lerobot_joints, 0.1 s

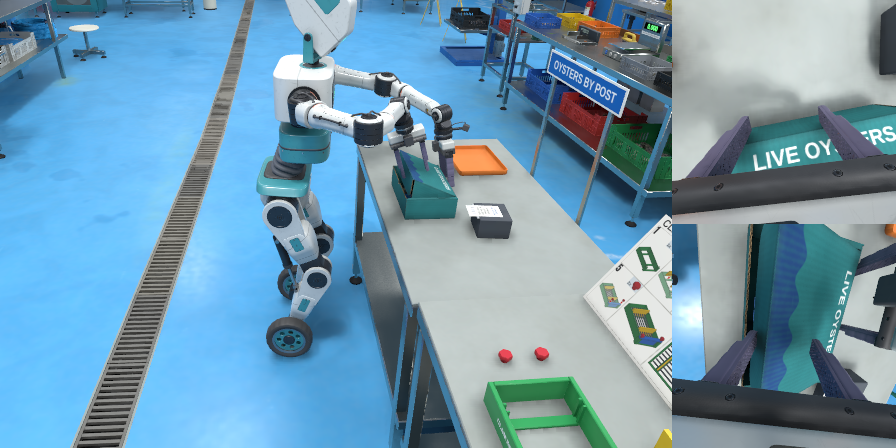R joints 96 49 -96 122 -104 80 -23, 457 -175 141, 31 4 -95, 94 11 31, 78. L joints 86 -11 -96 41 -93 71 59, 599 -88 68, 19 -12 -97, 9 -99 14, 100. Torso joints 357. Base. Camera 206 -1927 972, -2 85 -52, 100 3 2
{"right_j1.pos": 96.1, "right_j2.pos": 49.2, "right_j3.pos": -95.9, "right_j4.pos": 121.6, "right_j5.pos": -103.8, "right_j6.pos": 79.6, "right_j7.pos": -22.6, "right_grip.pos": 61, "left_j1.pos": 85.5, "left_j2.pos": -10.5, "left_j3.pos": -96.3, "left_j4.pos": 41.2, "left_j5.pos": -93.5, "left_j6.pos": 70.9, "left_j7.pos": 58.8, "left_grip.pos": 78, "t1.pos": 356.6, "forward.pos": 0.0, "left.pos": 0.0, "turn_left.pos": 0.0}

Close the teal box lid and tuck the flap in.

{"right_j1.pos": 95.4, "right_j2.pos": 49.6, "right_j3.pos": -96.4, "right_j4.pos": 122.1, "right_j5.pos": -105.5, "right_j6.pos": 78.8, "right_j7.pos": -22.1, "right_grip.pos": 61, "left_j1.pos": 85.5, "left_j2.pos": -10.6, "left_j3.pos": -96.3, "left_j4.pos": 41.1, "left_j5.pos": -93.4, "left_j6.pos": 70.9, "left_j7.pos": 58.5, "left_grip.pos": 78, "t1.pos": 356.5, "forward.pos": -0.1, "left.pos": 0.0, "turn_left.pos": 0.0}
